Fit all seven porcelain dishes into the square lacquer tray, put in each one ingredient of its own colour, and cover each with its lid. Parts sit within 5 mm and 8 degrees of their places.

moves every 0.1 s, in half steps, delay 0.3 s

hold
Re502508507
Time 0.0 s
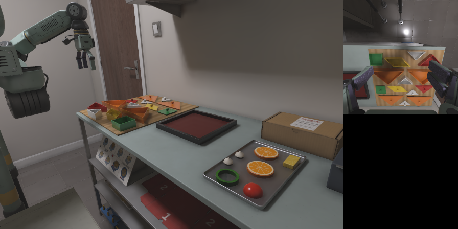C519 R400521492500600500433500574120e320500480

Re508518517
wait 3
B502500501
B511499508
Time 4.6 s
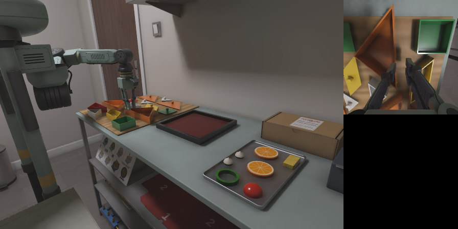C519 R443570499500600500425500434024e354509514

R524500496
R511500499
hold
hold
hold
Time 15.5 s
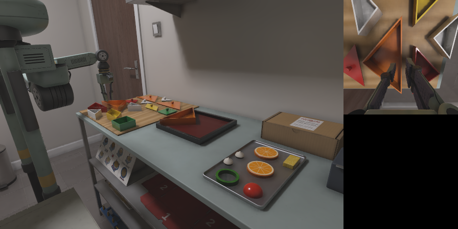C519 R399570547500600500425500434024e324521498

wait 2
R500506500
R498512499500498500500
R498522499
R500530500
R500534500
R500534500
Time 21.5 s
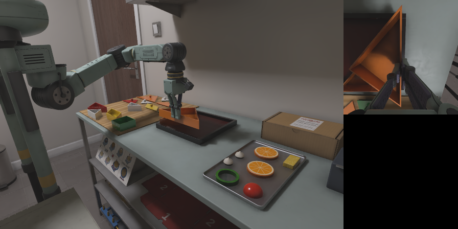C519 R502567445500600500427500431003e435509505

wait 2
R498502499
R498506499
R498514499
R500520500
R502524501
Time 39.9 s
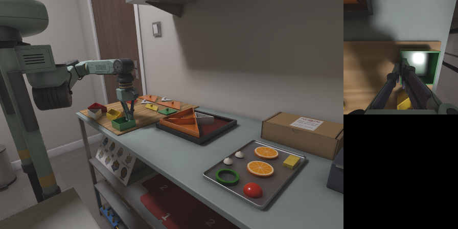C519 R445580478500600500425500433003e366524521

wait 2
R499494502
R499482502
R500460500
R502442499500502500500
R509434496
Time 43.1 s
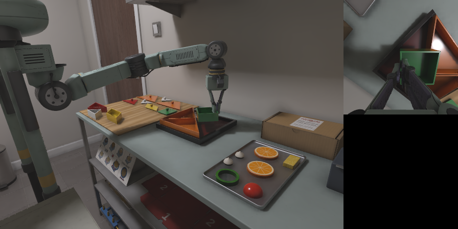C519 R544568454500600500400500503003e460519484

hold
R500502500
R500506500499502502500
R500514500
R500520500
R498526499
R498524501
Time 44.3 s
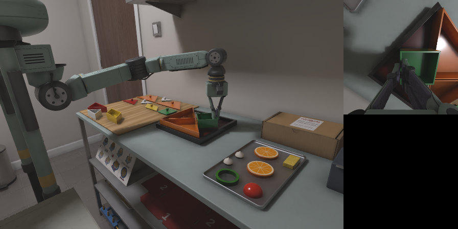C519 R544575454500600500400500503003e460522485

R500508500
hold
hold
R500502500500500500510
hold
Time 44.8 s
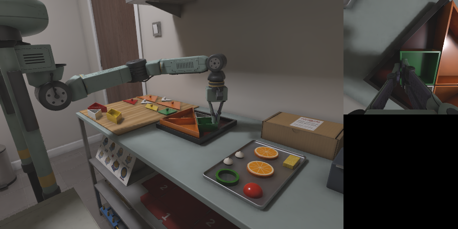C519 R544580454499600500400499503003e460525486

hold
hold
hold
hold
R500492500
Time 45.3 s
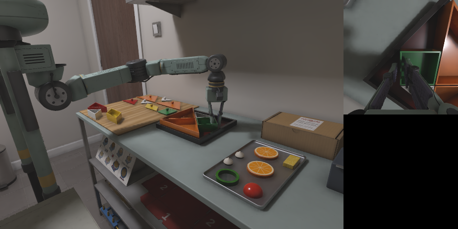C519 R544580454499600500400499503016e460525486

R498480499500500500508
R496460501498498499500
R488444505
R464446517500494500500
R439460526502488501500
R412480539500484500500
R393494549499480502500
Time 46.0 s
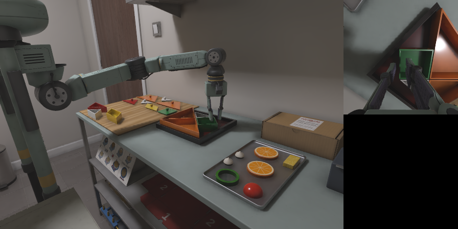C519 R543573455500600499400500502024e459521486

R379498553499478502500
R377500552499478502500
R377502552499478502500e389504568
R379502553499478502500
R377502552499478502500
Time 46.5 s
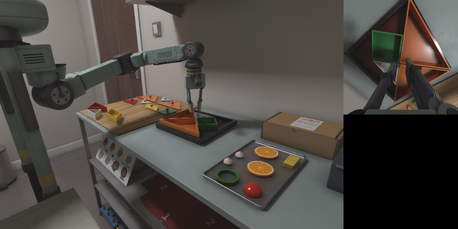C519 R519567465500600500401500488024e439517505

R375500552499478502500
R377500552499478504500
R374500556499478504500
R376502554499478502500
R377502552499478502500
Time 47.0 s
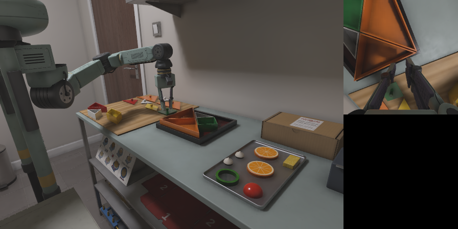C519 R491567477501600500405501470024e408517520

R377502552499476502500
R377500552499478502500
R379500553499478502500e360508460
R381502552499478502500e360492444
R396504543499482502500e383494442
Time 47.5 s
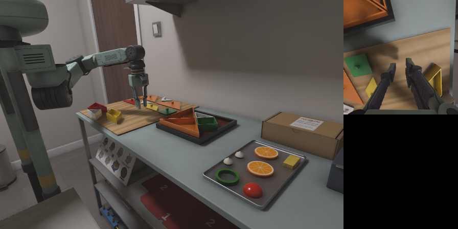C519 R455567493501600500414501450024e370519521

R417506535499486502500e414504451
R448512523499490502500
R473516513
R490514506
R498510501
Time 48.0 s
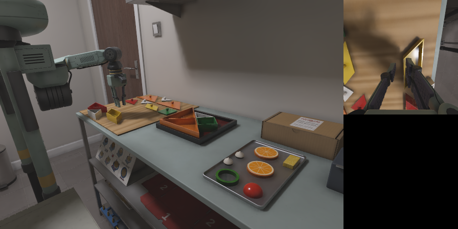C519 R427568505501600500423501436024e338520509

R500504500500498500500
hold
hold
hold
R500502500
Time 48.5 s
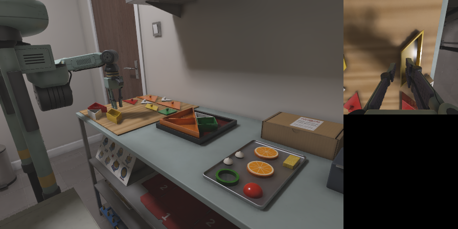C519 R423570506500600500425500434024e334522507

hold
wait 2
R500504500
R500510500
R498520499
R498528499
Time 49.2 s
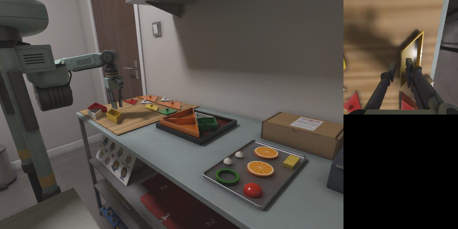C519 R423571506500600500425500433024e334522507

R500534500
R500534500
R500526500
R500514500
R500506500
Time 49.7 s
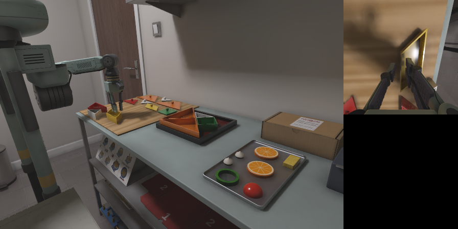C519 R423575507500600500425500433024e333525507

hold
hold
R500500500500500500476
hold
hold
hold
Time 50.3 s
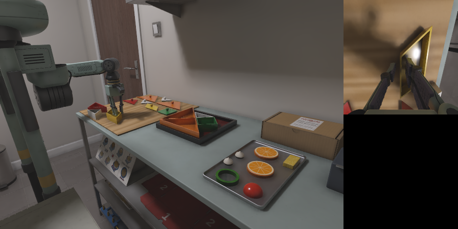C519 R423580506500600500425500433024e333527507

hold
hold
hold
hold
hold
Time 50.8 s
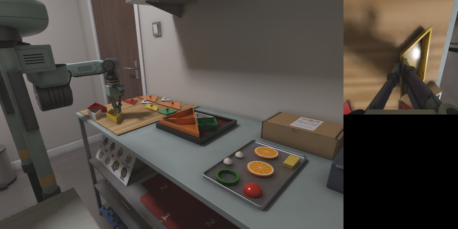C519 R423580506500600500425500433003e333527507

hold
hold
hold
R500492500
R500482500
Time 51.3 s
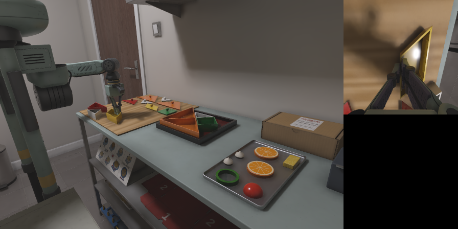C519 R423580506500600500425500433003e333527507

R500460500
R502442501
R511436499
R526442497
R554462492
R582484490
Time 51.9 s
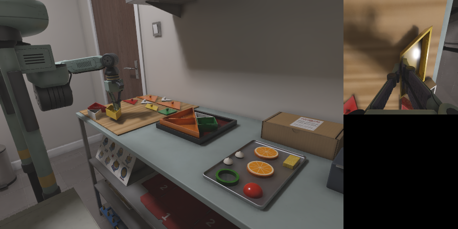C519 R423573507500600500425500433003e334523506

R608496487
R623498485
R628500482
R632500483501498498500
R629500485
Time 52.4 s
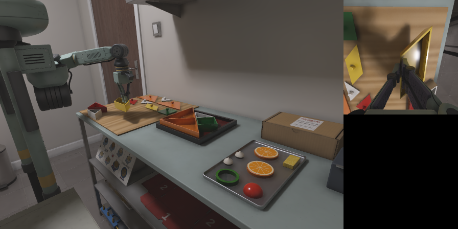C519 R440564505499600500425499433003e351515515

R630498483
R628500482
R632500483
R629500487
R629498485501498498500
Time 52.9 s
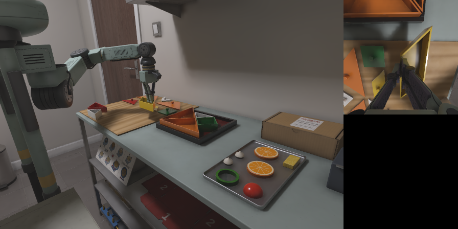C519 R470564501499600500426499433003e386510521

R631500485
R629500485
R629500485
R625500485
R607504489
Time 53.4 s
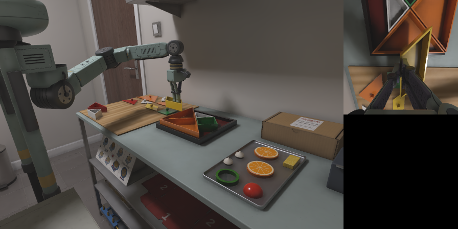C519 R507564496499600499427499432003e420511514

R584508490
R551512496
R527516499
R509516505501498498500
R501510502
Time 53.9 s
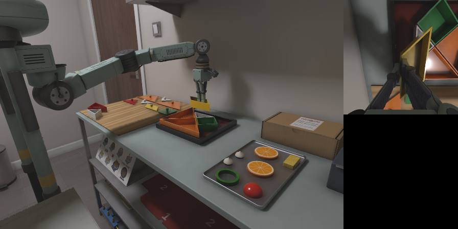C519 R537565492499600499427499432003e447515497

hold
hold
R499498502
hold
hold
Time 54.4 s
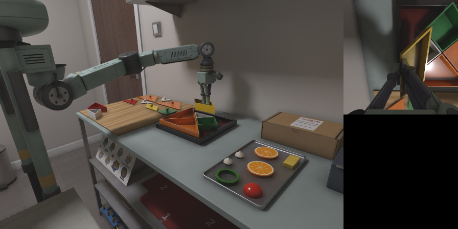C519 R540568491500600500427500431003e450517495

hold
R499502502501500502500
R499506502
R500514500
R500520500
R498524499
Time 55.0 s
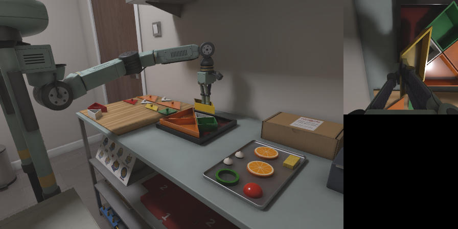C519 R540568492500600500427500431003e451517494

R499526498
R499526498
R498524499
R499524502
R499522502
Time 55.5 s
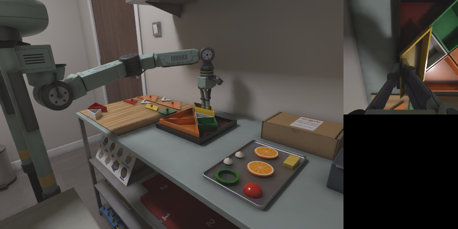C519 R540574491499600501427500431003e450519495

R500516500
R500510500
hold
hold
R500502500502500501510
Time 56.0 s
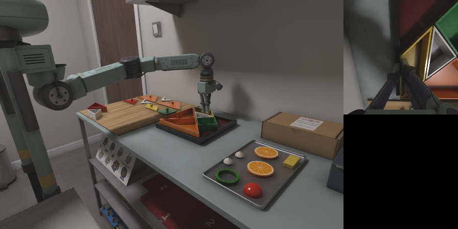C519 R540580492499600500427500431003e450522496

hold
hold
hold
hold
hold
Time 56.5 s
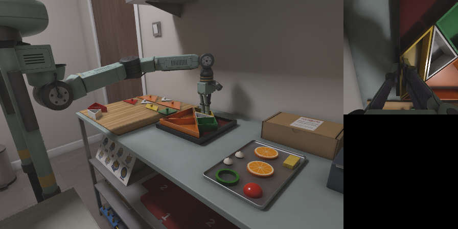C519 R540580492500600500427500431012e450522497

R500492500
R500482500500502500508
R496460501
R487446501
R463446504
R435458509
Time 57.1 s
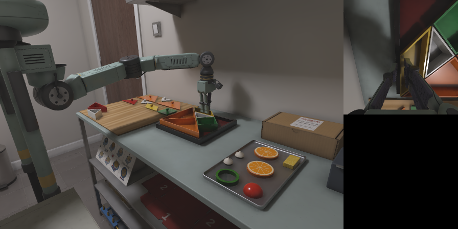C519 R540577492499600501427500432018e450521496

R406478515
R385492517
R373500516498500501500
R367500516
R368500517
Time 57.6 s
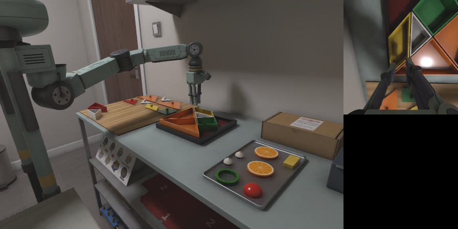C519 R524567494500600501427501432024e438514505

R368500517
R368502517
R366502518
R368500517
R368500517498502501500
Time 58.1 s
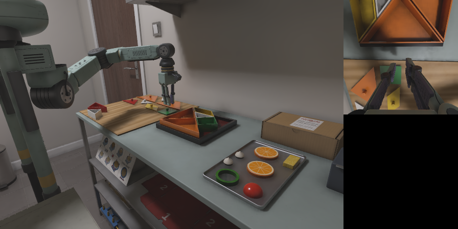C519 R490567498501600501427501432024e406511519

R366502518
R368502517
R368500517e372524468
R367500516
R368500517
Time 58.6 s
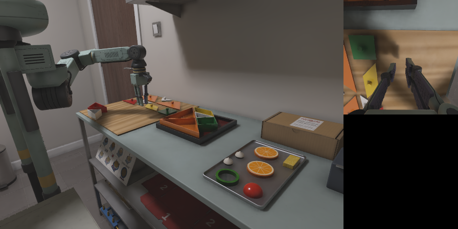C519 R456567503501600500426501433024e370512520

R370502517499502502500
R368502519
R370500517e383506398
R368500517e392496384
R375500516e410494383
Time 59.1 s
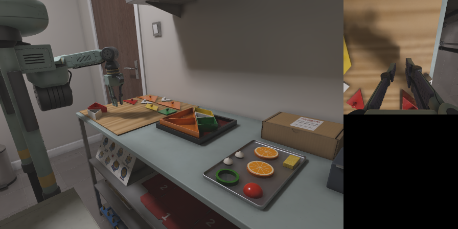C519 R421567507501600500425501433024e335519506

R390504515e427494390
R411506512e451500415
R444512507e472510451
R472516504
R491516502
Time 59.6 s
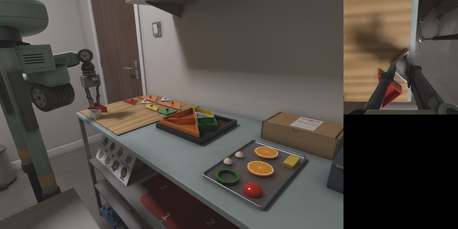C519 R390568511501600500425501433024e309520478

R498510501
hold
R500500500
hold
hold
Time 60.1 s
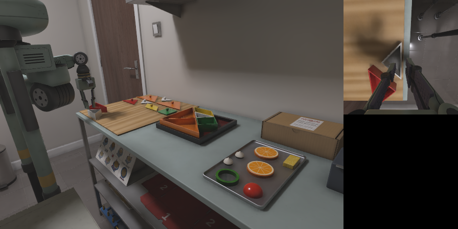C519 R384571512500600500425500433024e305523471

hold
R500502500
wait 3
R500504500
R500510500
R500520500
R500528500
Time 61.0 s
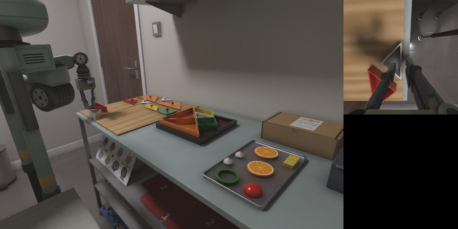C519 R384571512500600500425500433024e305523471

R500534500
R500532500
R500524500
R500514500
R500506500
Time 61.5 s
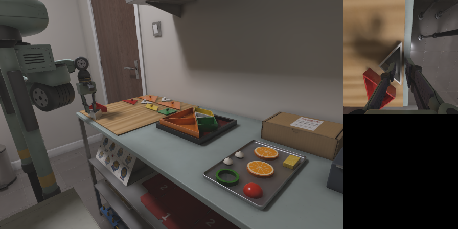C519 R384576512500600500425500433024e304526471

hold
hold
R500500500500502500476
hold
hold
hold
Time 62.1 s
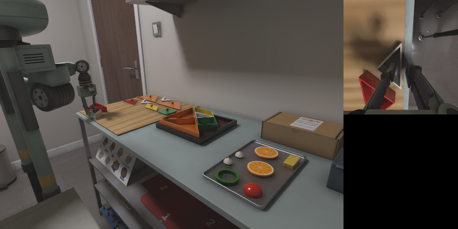C519 R384580512500600500425500433024e304527471

hold
hold
hold
hold
hold
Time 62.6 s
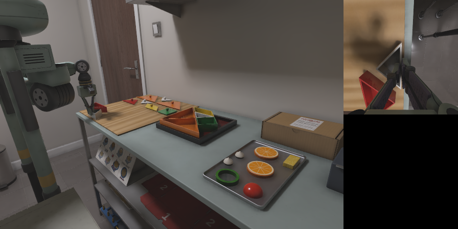C519 R384580512500600500425500434003e304528471

hold
hold
hold
R500492500
R500480500
R500458500
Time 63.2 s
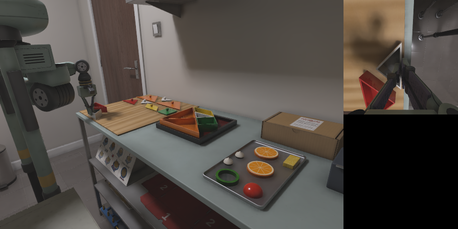C519 R384580512500600500425500434002e304528471

R502438499500498500500
R512434493500496500500
R527444485498492499500
R556466470498482499500
R585486458500474500500
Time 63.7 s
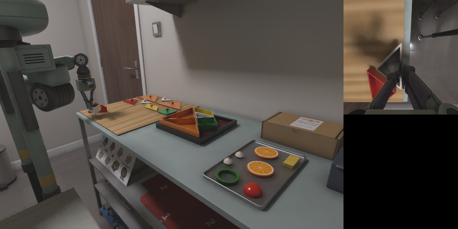C519 R384570512500600500426500433002e305523471

R605498445500468500500e559434564
R615500439501464498500e577434574
R620500436501462498500e594460595
R622500437499462498500e610490610
R622500437499462498500e628506613
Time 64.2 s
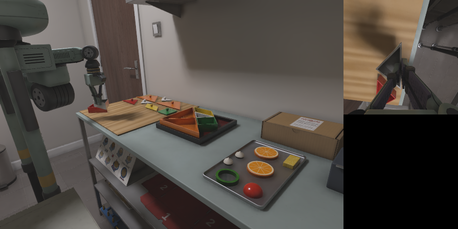C519 R404564501499600500441500419002e314510481

R622500435499462498500e645510604
R620500436501464498500e654510587
R619500438501464498500e660504566
R622500437499462498500e667508549
R624500437499462498500e665500528
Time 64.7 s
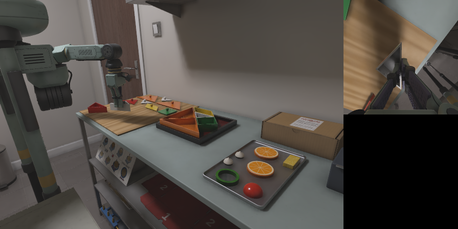C519 R435564485499600500471500404002e345505508

R621502439501464498500e661506512
R622500437501462498500e659504495
R624500435501462498500e651504482
R622500437501462498500e643512472
R622500437501462498500e634510461
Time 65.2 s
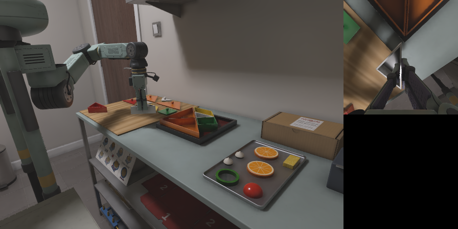C519 R467564468499600500504500400002e388505519

R621502439501462498500e623498448
R621500439501464498500
R621500439501464496500
R621500439501462496500
R616502442501464498500
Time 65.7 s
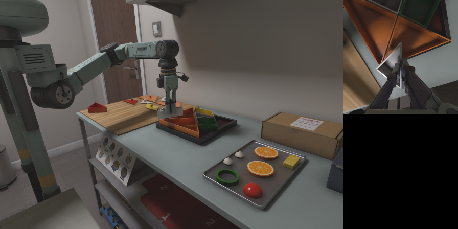C519 R498564452498600500537500407002e425506510

R604504448501468498500
R587506458501474498500
R557512475501482496500
R530518488
R513516499501496498500
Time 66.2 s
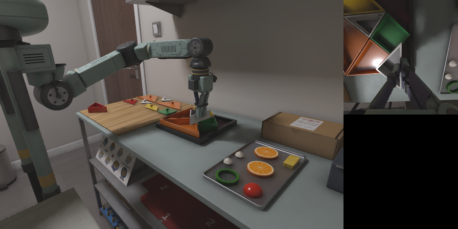C519 R527564436499600500564501423002e452506489

R503510503
hold
hold
hold
hold
